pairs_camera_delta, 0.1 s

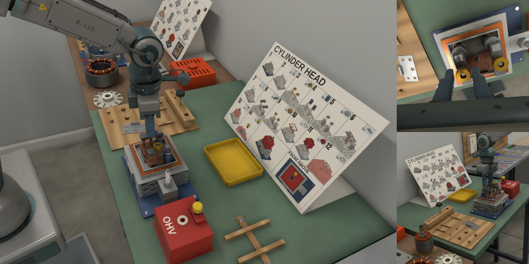R -124 -10 775, -4 75 66, 22 65 -73, 29. Base. Camera 1454, 5 -75 -66

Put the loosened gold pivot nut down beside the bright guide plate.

position x=+0 y=+0 z=+0 rotation rx=-1.3 ry=+22.1 rz=+19.6 | base forward=+0 left=+0 turn_left=+0.0
